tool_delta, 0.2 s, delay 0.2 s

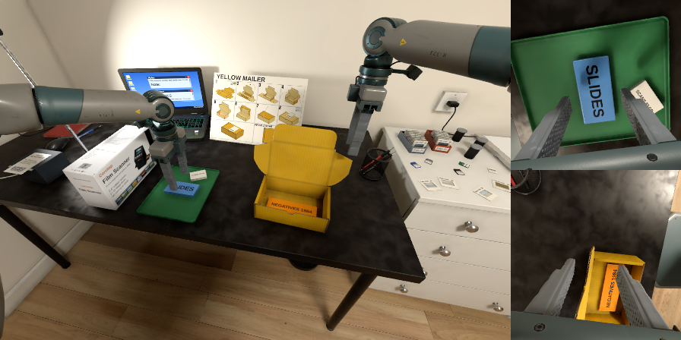R 272 339 509, -3 99 -12, -26 -12 -96, 60. L -260 498 546, 0 100 0, 20 0 98, 72. Base. Head 12 40. Camera 559, 0 65 76, 100 0 0

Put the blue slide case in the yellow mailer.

R500500500 L500500541500500500500 B500500500 E500500
